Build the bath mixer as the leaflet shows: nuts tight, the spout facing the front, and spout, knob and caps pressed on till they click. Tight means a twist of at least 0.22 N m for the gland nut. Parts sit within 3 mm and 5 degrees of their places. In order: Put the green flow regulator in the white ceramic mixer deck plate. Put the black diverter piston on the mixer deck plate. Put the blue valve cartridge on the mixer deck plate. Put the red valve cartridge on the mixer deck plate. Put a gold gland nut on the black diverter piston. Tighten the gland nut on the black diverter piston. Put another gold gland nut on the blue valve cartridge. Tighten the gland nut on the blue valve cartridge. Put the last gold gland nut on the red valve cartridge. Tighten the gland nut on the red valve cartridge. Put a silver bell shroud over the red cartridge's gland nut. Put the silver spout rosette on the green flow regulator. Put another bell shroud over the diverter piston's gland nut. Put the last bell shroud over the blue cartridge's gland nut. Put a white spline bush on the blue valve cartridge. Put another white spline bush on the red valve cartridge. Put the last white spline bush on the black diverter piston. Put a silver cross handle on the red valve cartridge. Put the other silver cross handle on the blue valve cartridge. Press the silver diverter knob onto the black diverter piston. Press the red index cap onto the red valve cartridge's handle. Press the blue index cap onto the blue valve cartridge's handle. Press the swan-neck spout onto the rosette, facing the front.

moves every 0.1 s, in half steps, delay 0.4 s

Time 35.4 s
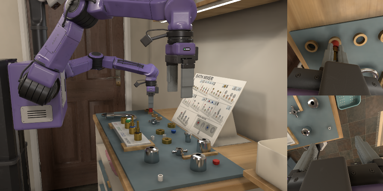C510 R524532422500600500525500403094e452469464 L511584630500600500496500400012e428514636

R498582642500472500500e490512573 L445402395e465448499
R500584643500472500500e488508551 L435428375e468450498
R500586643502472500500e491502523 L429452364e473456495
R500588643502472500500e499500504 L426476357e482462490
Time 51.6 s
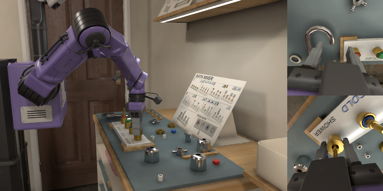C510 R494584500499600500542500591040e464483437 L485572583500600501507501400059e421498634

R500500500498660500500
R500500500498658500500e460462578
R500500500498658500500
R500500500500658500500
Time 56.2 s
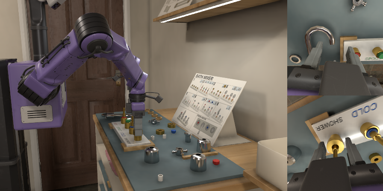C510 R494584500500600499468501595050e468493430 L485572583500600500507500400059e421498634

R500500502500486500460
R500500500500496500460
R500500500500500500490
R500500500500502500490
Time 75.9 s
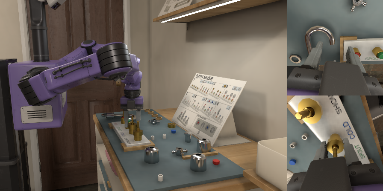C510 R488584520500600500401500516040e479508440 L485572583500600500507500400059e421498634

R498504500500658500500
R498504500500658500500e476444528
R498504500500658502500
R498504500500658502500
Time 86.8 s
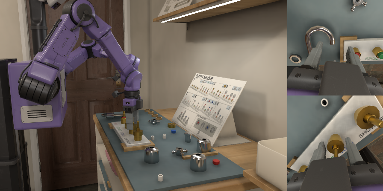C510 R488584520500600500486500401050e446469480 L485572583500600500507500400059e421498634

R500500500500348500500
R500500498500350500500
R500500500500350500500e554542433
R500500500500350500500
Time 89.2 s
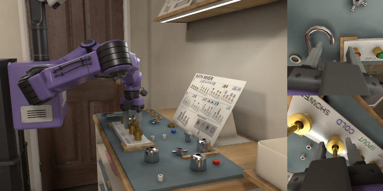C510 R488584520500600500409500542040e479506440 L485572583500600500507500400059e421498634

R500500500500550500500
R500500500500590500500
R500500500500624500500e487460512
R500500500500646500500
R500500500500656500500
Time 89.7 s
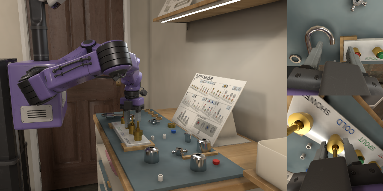C510 R488584520500600500411500546040e479506440 L485572583500600500507500400059e421498634

R500500500500658500500e477444524
R500500500500660500500
R500500500500660500500
R500500500500660500500e468440539
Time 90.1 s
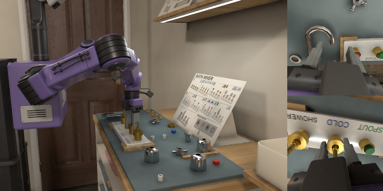C510 R488584520500600500459500591040e477499443 L485572583500600500507500400059e421498634

R500500500500658500500
R500500500498658500500
R500500500498658500500e457442555
R500500500498660500500
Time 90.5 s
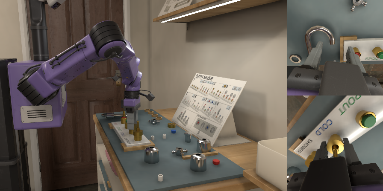C510 R488585520499600500546500589040e472489448 L485572583500600501507501400059e421498634

R500500500498660500500
R500500500498660500500e446452565
R500500500500660500500
R500500500500658500500
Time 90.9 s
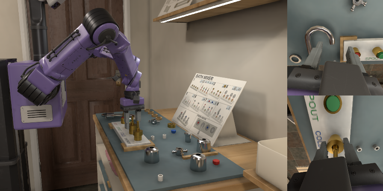C510 R488585520500600501598500521040e466480456 L485572583500600501507501400059e421498634

R500500500498658500500
R500500500498658500500
R500500500498660500500e443480570
R500500500498656498500
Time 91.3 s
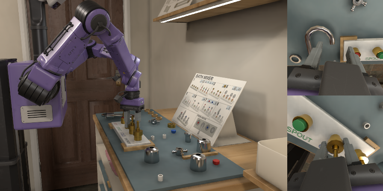C510 R488585520500600500577500436040e457473467 L485572583500600501507501400059e421498634

R500500500498618498500
R500500500498570500500
hold
hold
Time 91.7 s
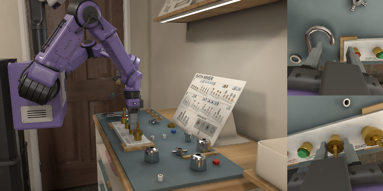C510 R488585520500600501488501401040e448469478 L485572583500600501507501400059e421498634

hold
hold
hold
R500498500498500500510
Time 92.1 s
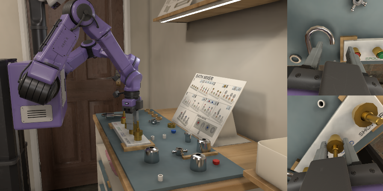C510 R488585520500600500458500409040e445469482 L485572583500600500507500400059e421498634

hold
hold
R498500500
R498500500500498500500
R498500500500478500500
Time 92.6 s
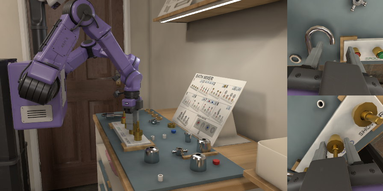C510 R488585520500600500458500409050e444469482 L485572583500600500507500400059e421498634

R500500500500452500500
R500500500500414500500
R500500500500382500500
R500500500500362500500e554514435
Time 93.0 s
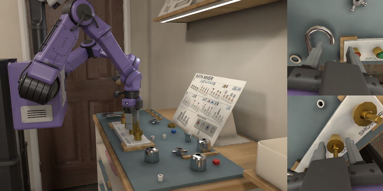C510 R488585520501600500460500408050e444468482 L485572583500600500507500400059e421498634

R500500498500352500500
R500500498500350500500
R500500500500350500500
R500500500500350500500
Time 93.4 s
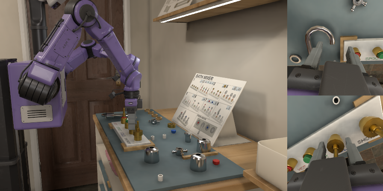C510 R487585521500600500526500403050e450469475 L485572583500600500507500400059e421498634

R502500500500350500500e554544435
R502500500500348500500
R502500500500348500500
R500500500500348500500e547556446
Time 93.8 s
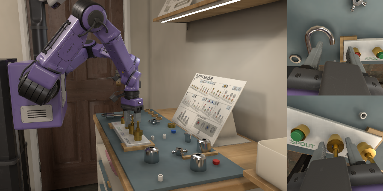C510 R487585520500600500584500446050e459474464 L485572583500600500507500400059e421498634

R498500500500350500500
R498500500500350498500
R500502500500350498500e535558458
R500502500500350500500
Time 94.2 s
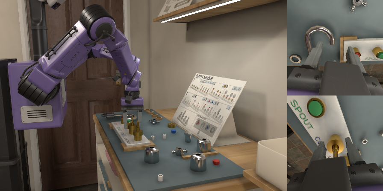C510 R488585520500600500596500528050e467482454 L485572583500600500507500400059e421498634

R500502500500350500500
R500500500500350500500e527560469
R500500500500348500500
R500500500500348500500
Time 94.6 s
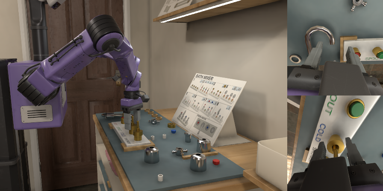C510 R487585521500600500533500594050e473491447 L485572583500600500507500400059e421498634

R500500500500350500500e519554477
R500500498500366500500
R500500498500390500500
R500500500500428500500
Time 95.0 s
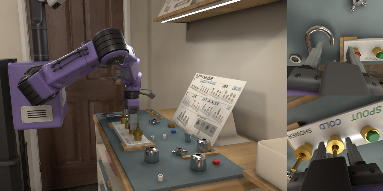C510 R487585521499600500460500592050e477500443 L485572583500600500507500400059e421498634

R500500500500462500460
R500500500500486500460
R500500500500496500460
R500500500500500500490
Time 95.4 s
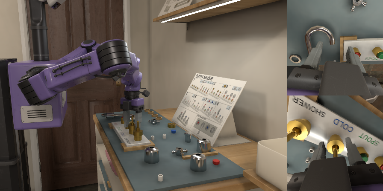C510 R488585520500600500411500545050e479507440 L485572583500600500507500400059e421498634

R500500500500502500490
R500500500500520500490
R500500500500546500500
R500500500500584500500e493476507
R500500500500614500500
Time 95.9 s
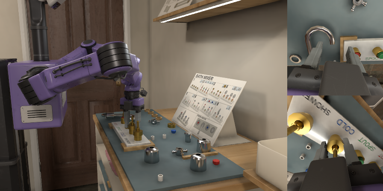C510 R488585520500600500409500542040e480507440 L485572583500600500507500400059e421498634

R500500500500634500500
R500500500500642500500e484452517
R500500500500646500500
R500500500500646500500
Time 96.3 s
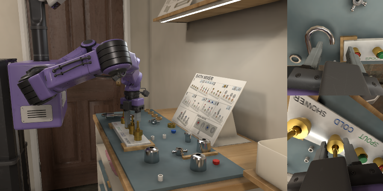C510 R488585520500600500424500565040e479504441 L485572583500600500507500400059e421498634

R500500500500646500500e474446528
R500500500500646500500
R500500500500646500500e471448535
R500500500500648500500
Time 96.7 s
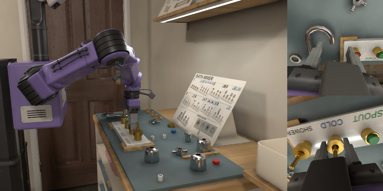C510 R488585520499600500493500600040e476496445 L485571583500600500507500400059e421497634

R500500500498648500500e465446544
R500500500498646500500
R500500500498646500500
R500500500498646500500
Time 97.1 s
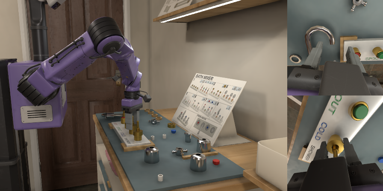C510 R488585520499600501568500573040e471487450 L485572583500600501507501400059e421498634

R500500500500646500500e452454560
R500500500500646500500
R500500500500646500500
R500500500498646500500e449468563
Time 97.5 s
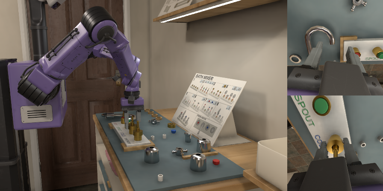C510 R488585520500600501600500500040e464478458 L485572583500600501507501400059e421498634

R498500500498646500500
R498500500498644500500
R500500500498628500500
R500500500498606500500
